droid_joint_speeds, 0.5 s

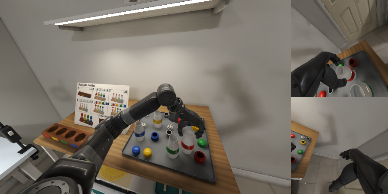R joints 123 35 -60 97 84 -115 58, 448 -158 407, 0 0 -100, 100 0 0, 96, tips 15 -12 123, 21 106 124, 4 106 125, -13 107 122, -28 104 102. L joints 67 42 -41 110 78 -85 -2, 483 138 122, 0 0 -100, -55 84 0, 52, tips 15 -13 124, 24 -80 126, 6 -81 125, -10 -41 66, -21 -39 60. Torso joints 217. Base. Camera 125 59 509, 65 58 -49, 63 -77 -7

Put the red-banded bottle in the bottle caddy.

[0.00, 0.00, 0.00, 0.00, 0.00, 0.00, 0.00, 0.00, 0.000, 0.000, 0.000, 0.000, 0.000, 0.000, 0.000, 0.000, 0.000, 0.000, 0.000, 0.000, 0.000, 0.000, 0.000, 0.00, 0.00, 0.00, 0.00, 0.00, 0.00, 0.00, 0.73, 0.000, -0.027, 0.000, 0.000, 0.028, 0.000, 0.000, 0.028, 0.001, 0.000, 0.000, 0.000, 0.000, 0.000, 0.000, 0.000, 0.000, 0.000, 0.000]
